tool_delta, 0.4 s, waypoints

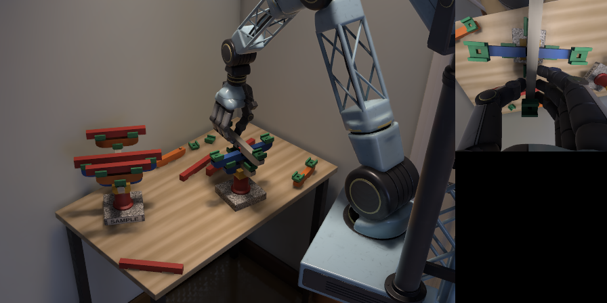R 30 1002 1601, -5 100 -3, -84 -6 -54, 13, tips 0 -20 176, 30 17 178, 0 17 178, -30 16 178. Camera 1226, 1 56 83, 100 -1 0

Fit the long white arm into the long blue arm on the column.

R502499504501505499487t500520491i500489496m500488495r500490496
